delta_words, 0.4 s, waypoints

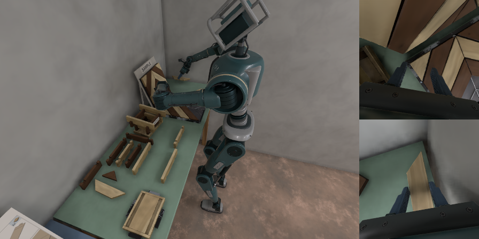R -9 775 1577, -47 87 17, 36 1 93, 47. L -122 774 1065, 0 99 16, 89 -8 46, 55. Base. Camera 837, -1 64 77, 100 2 0

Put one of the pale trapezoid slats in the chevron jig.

R right 72 up 30 near 59 tipaway 2 ccw 24 close 8 L right 88 up 101 near 31 tipaway 0 B500500500
